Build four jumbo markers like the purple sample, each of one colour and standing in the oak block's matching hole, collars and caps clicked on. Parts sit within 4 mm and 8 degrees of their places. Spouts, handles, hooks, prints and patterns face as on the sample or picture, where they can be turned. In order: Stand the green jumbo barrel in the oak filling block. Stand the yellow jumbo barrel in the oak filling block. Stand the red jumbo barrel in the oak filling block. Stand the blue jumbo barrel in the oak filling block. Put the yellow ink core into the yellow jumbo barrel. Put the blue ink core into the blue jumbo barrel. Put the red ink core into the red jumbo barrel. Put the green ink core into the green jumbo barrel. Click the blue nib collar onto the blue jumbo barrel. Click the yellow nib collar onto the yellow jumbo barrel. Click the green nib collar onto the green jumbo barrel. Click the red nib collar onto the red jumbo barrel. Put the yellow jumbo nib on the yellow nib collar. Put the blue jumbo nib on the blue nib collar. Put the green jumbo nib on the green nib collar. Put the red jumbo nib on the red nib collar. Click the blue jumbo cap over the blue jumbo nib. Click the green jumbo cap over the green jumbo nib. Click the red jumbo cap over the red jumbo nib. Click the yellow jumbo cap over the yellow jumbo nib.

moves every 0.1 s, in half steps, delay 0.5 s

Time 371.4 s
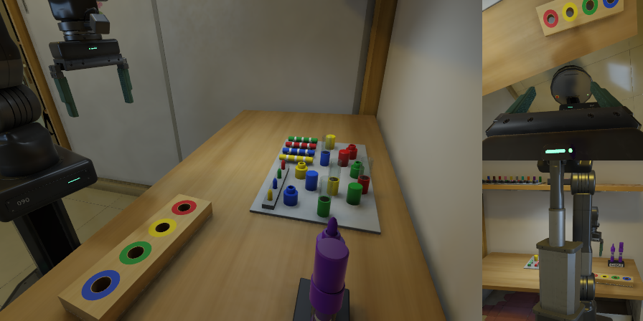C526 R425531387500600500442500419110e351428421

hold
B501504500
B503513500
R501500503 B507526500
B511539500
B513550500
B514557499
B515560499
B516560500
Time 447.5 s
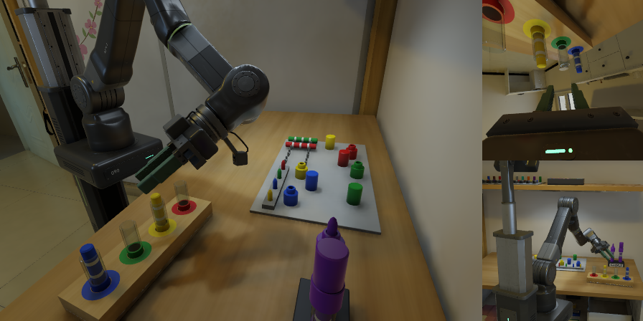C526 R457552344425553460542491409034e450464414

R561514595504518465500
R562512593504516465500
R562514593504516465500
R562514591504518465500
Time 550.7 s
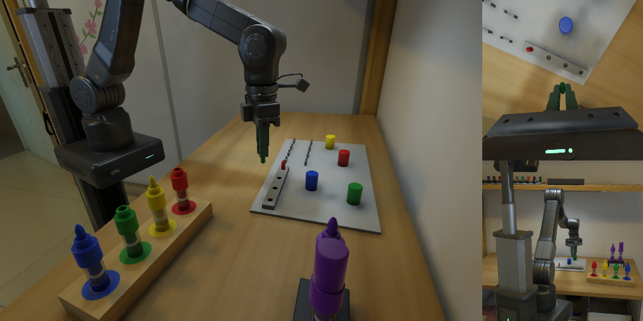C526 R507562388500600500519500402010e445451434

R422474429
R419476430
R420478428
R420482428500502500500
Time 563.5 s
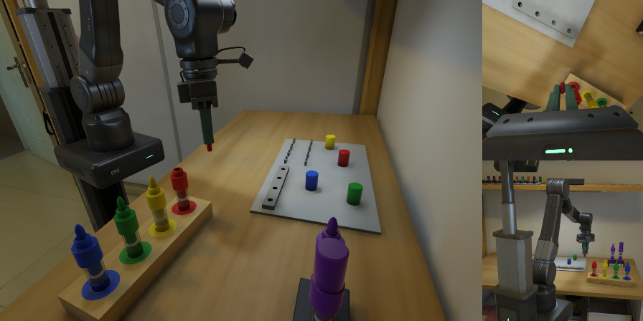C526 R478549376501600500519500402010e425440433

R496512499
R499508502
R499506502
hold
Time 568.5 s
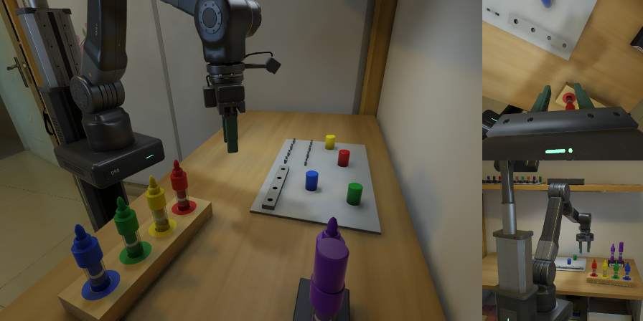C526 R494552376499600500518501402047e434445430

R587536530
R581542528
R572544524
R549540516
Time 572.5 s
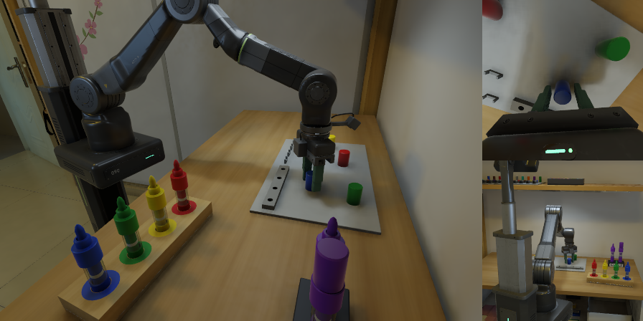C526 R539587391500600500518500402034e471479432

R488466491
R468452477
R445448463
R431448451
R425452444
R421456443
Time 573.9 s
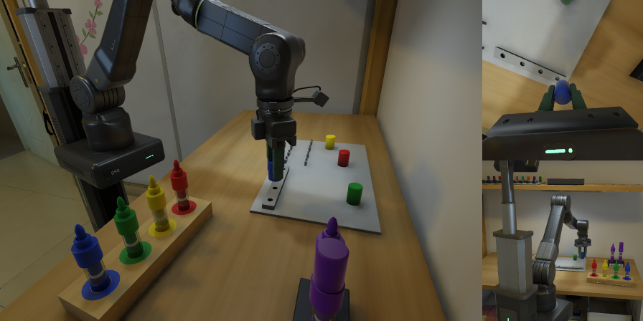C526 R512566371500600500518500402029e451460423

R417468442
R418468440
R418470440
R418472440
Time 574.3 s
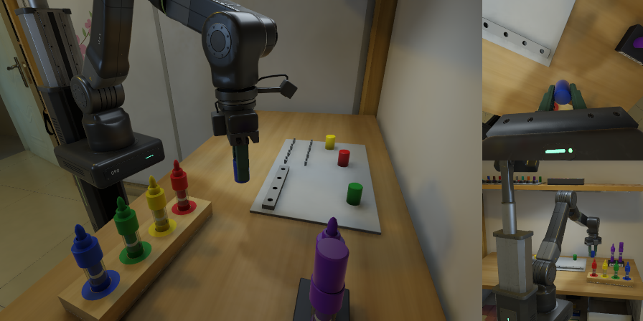C526 R495559358500600500519500402029e441454418

R418474440500500500500
R415476441
R415478441
R419484442
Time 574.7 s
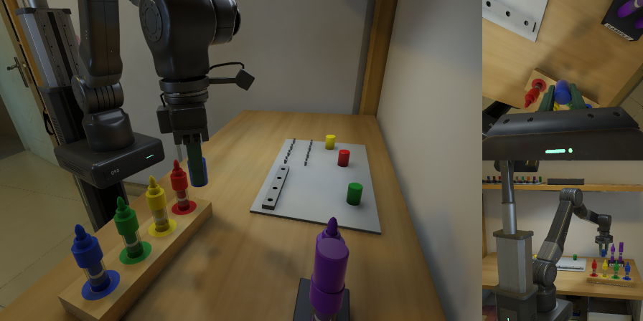C526 R477552345500600500519500402029e431451413

R424492446
R444502460
R466510477
R486514493
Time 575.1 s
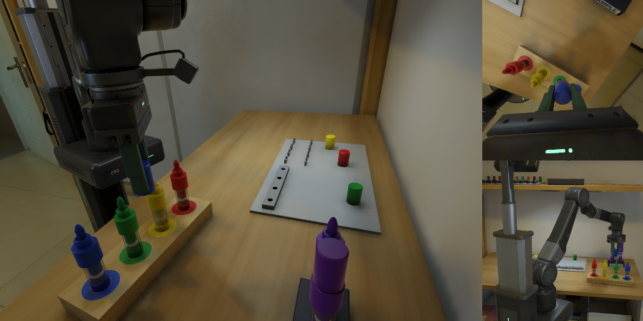C526 R459547331501600501519500402029e422450408

R496512500
R499508502
R499504502
R499502502
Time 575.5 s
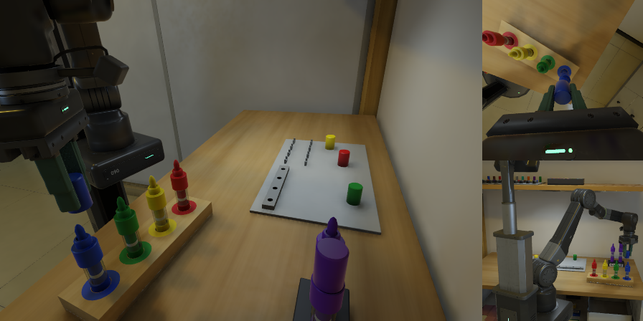C526 R443545320501600501518501402029e416451401

hold
hold
hold
hold
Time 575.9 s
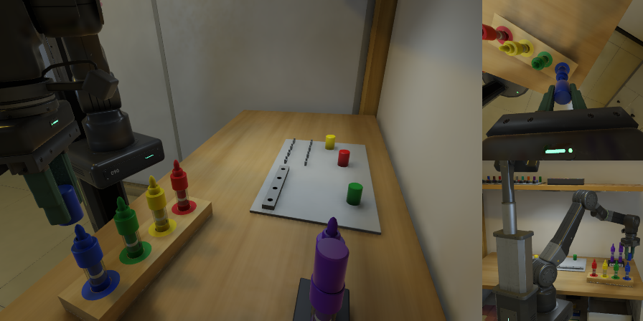C526 R442548318500600500519500402029e416453400

R500498504
R502498505
R502498505
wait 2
R500510504
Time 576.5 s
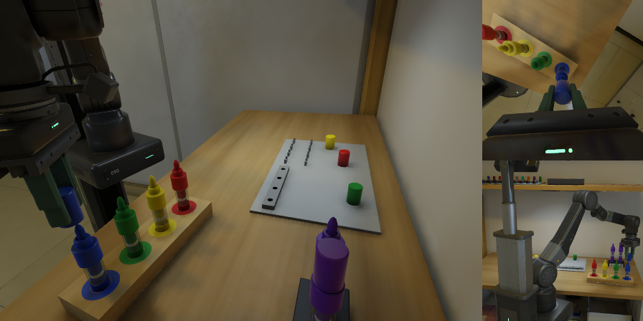C526 R441549318500600500519500402029e416453400

R500524504
R500532504
R499530504
R499522504
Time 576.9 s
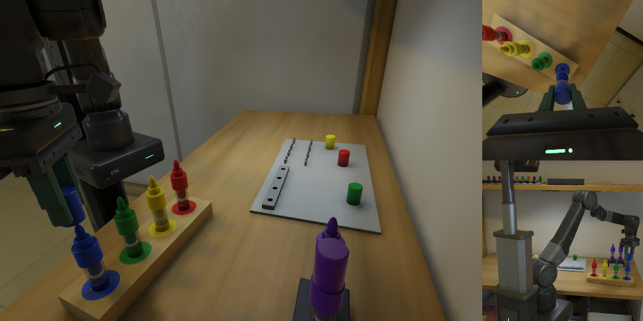C526 R442549319500600500518500402029e416453400

R499512502497500501500
R499506502
R501502503
R501500503
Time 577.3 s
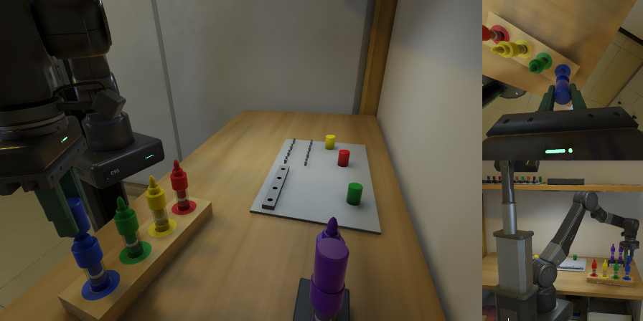C526 R442554319500600500518500402029e417454399

hold
hold
R499506502
R499514502
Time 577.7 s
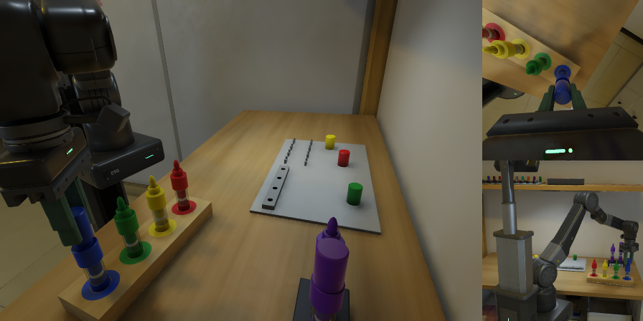C526 R442557319500600500518500402029e418455398

R499518502
R499516504
R499524504
R499530504
R499530504
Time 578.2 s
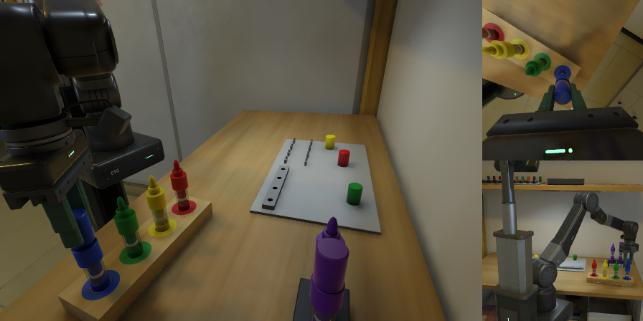C526 R442558319500600500519500402029e418455397

hold
hold
R499514502
R500500504502500501513
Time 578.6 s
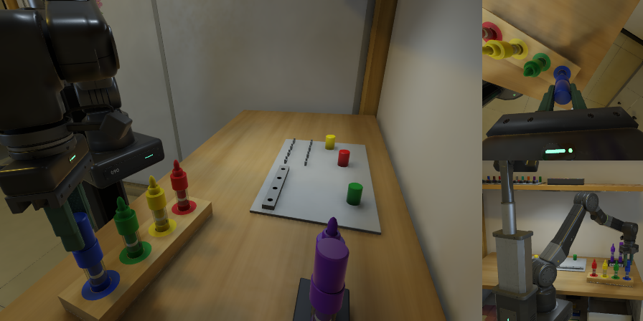C526 R442559319500600499519499402029e418456397

R499498502
hold
R499496504
hold
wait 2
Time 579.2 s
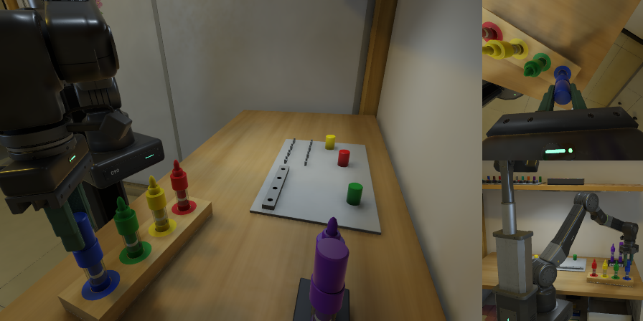C526 R442559319500600500519500402029e418456397

R499480502
R501458503500500500505
R505440504
R514436509
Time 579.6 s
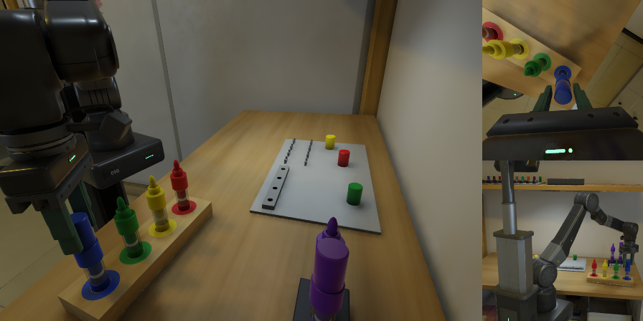C526 R442559319500600500519500402042e418455397

R541446522501502498500
R570464536501502496500
R590482546501504496500
R595494550500504496500
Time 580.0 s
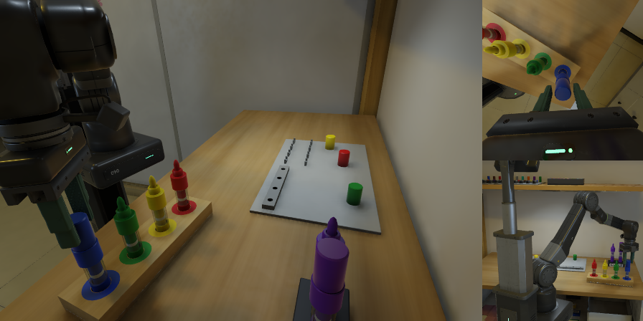C526 R442555319500600500519500402042e417454398

R596502550500504496500
R596506550500504494500
R599510549500504494500
R599514549500504494500
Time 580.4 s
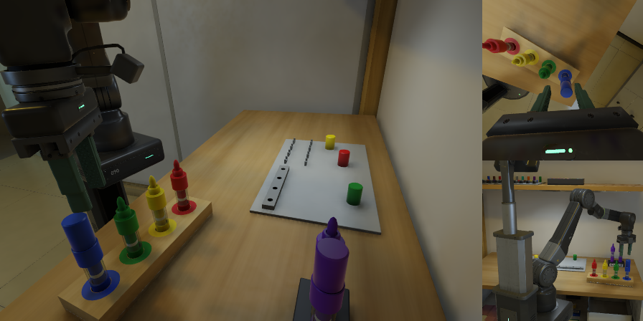C526 R451544323501600500518500402047e419451404

R597516549502504494500
R597518549500504494500
R596520550501506492500
R596520550501506492500
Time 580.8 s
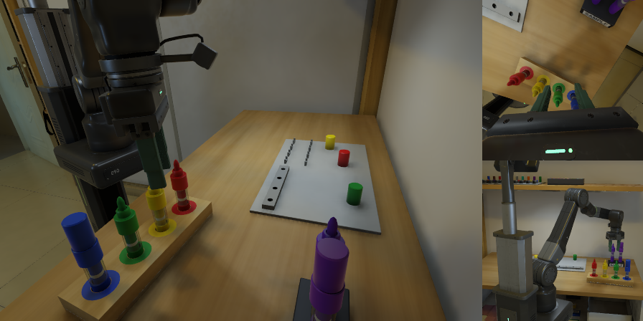C526 R472544333504600500515499401047e427451409

R595522548500504494500
R596524546500504494500
R593526547501504492500
R593526547501504492500
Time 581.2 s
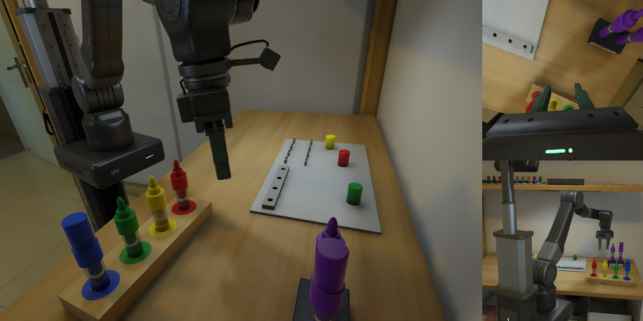C526 R493548344508600500512499401047e436455413

R593528547500504494500
R593530547502504494500
R592532547502504494500
R590536544500504494500
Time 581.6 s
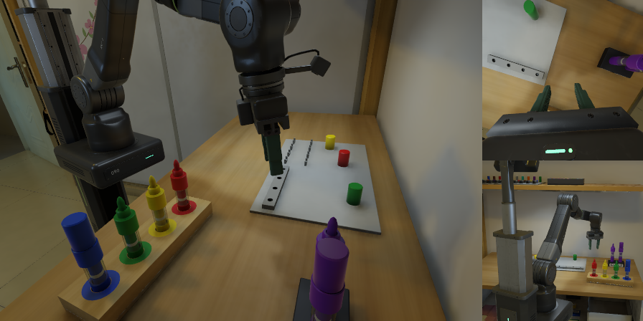C526 R514553354513599500508499400047e447460416

R587540543500504496500
R577540539500504496500
R554536528
R531530516
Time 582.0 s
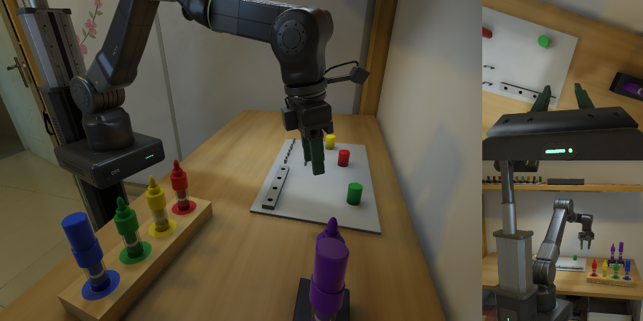C526 R535559364517599501504500400047e458469420

R512522507501500498500
R501514503
R496508499
R496504499
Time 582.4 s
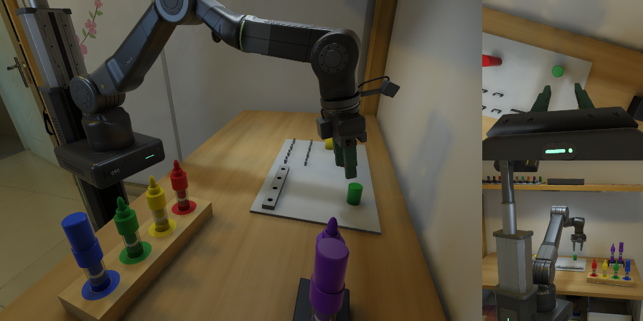C526 R554568373520598500501500400047e469482423

R498502499
hold
hold
hold
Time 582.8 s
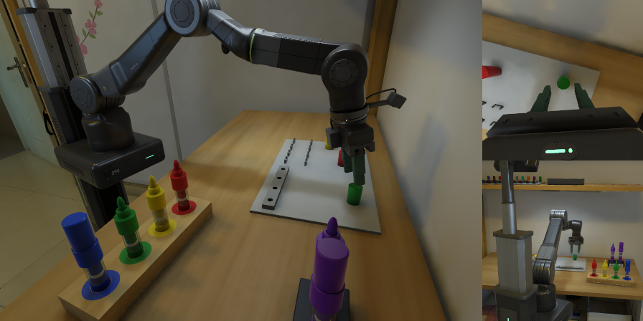C526 R558574375520598500501500400047e472486424

hold
hold
R496498499
hold
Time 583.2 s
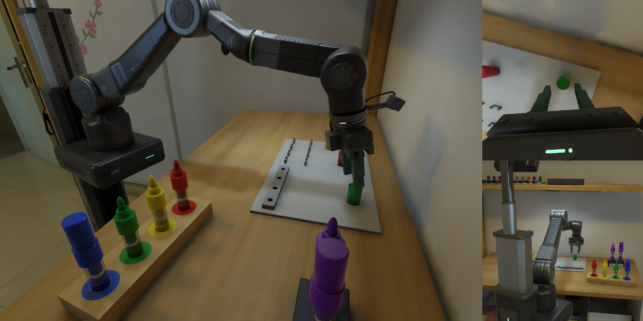C526 R558575375521598500501500400047e472487424

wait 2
R500514500
R503530499
R506542500
R508546501
R506538500
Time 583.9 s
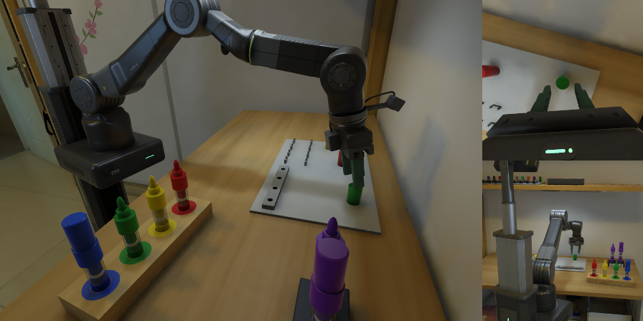C526 R558575375521598500501500400047e472487424

R502526501
R500510500
hold
hold
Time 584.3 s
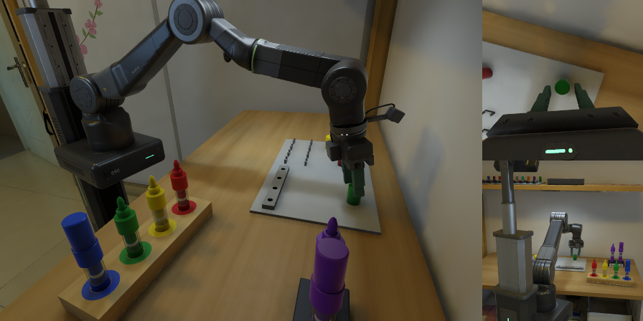C526 R559582375521598500501500400047e474490423

R497498501500500500471
hold
hold
hold
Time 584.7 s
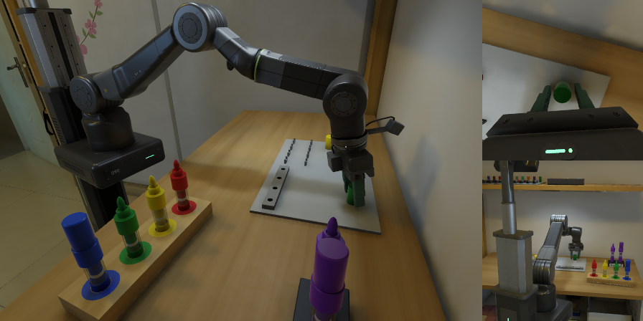C526 R560587375521598500501500400047e475495423

hold
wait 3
R494480498
R485462494
R459448485
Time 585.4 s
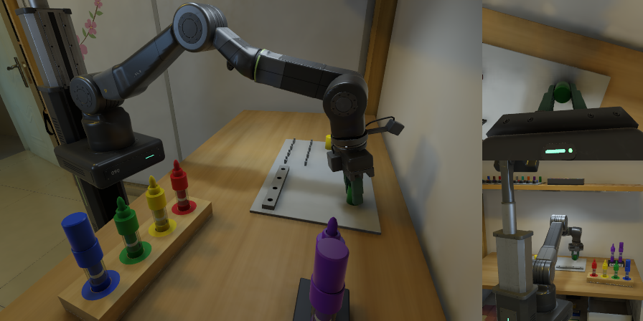C526 R560587375521598500501500400029e476495423

R432446477
R413444470
R405448467
R402452464
R401456463
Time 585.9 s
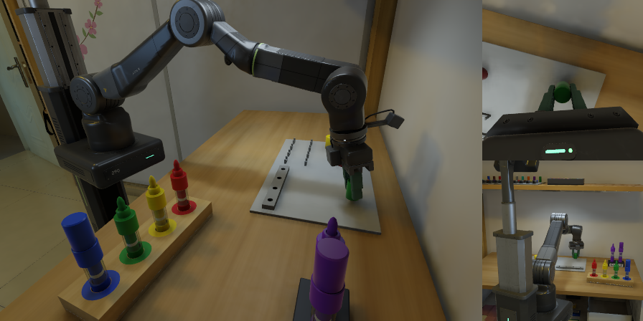C526 R558582374521598500501500400029e474492423

R401456463
R400458465
R400460465
R400462465
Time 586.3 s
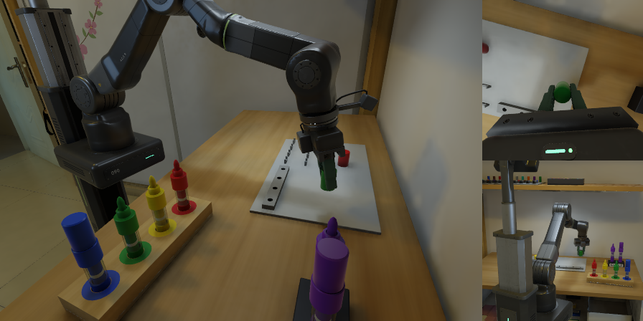C526 R539571367521598500501500400029e463475420

R400462465
R398464465
R398466465
R399466463500498500500
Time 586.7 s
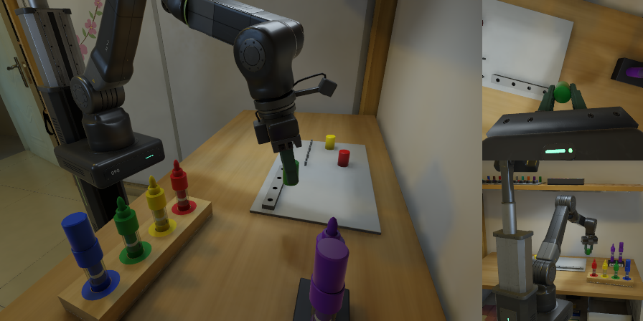C526 R518562359521598500501500400029e449462418

R399468463
R398470465
R398472465
R398474465
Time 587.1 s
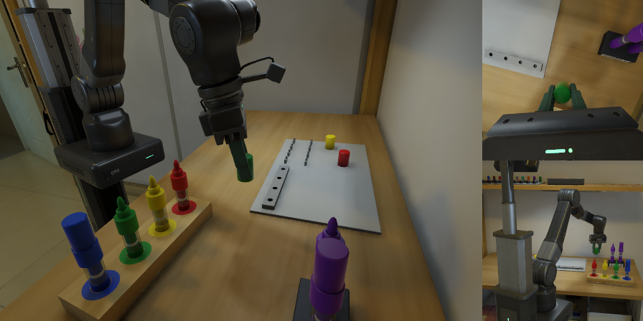C526 R496554351521598500501500400029e436452416

R400480465
R405488467
R428502476
R456512486
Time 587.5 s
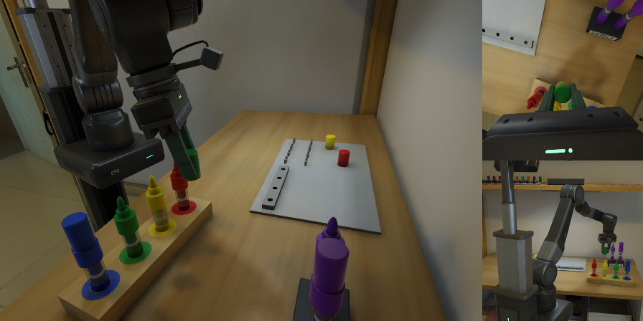C526 R475548343521598501502500400029e424446415

R481514495
R494512500
R499508502
R499506502
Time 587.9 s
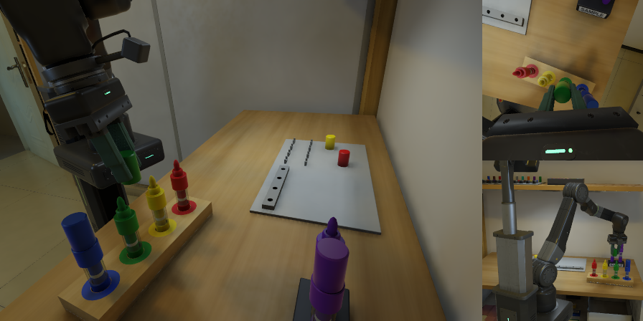C526 R454544335522598501502500400029e414443413

hold
R499500504
hold
R501498503
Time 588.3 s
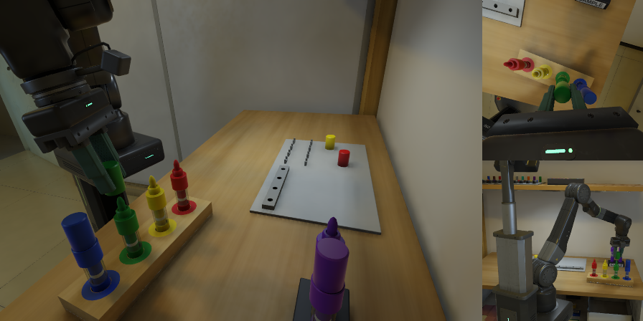C526 R450547334521598501502500400029e412444411

hold
hold
hold
hold
hold
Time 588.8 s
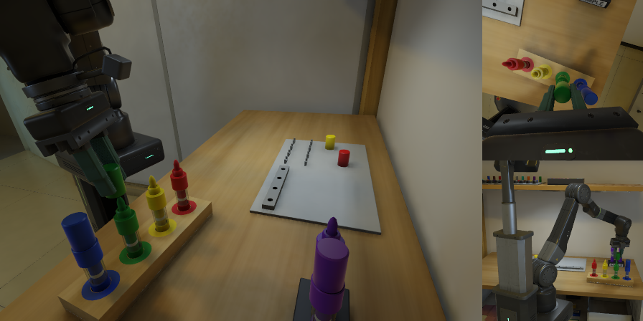C526 R450548334521598501502500400029e412444410

R500500504
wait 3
R499510504
R498524506497500501500
R498532506
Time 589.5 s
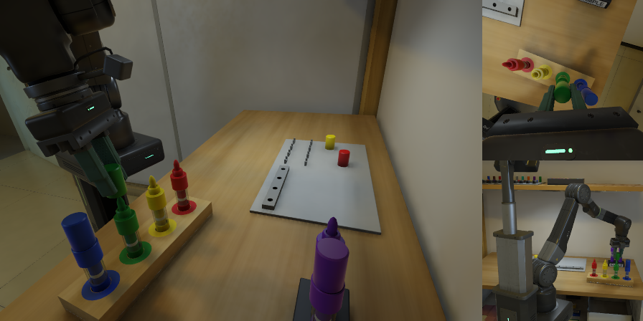C526 R450548334521598501502500400029e412444410

R499530504
R499522504
R499512502
R501506503
R501504503
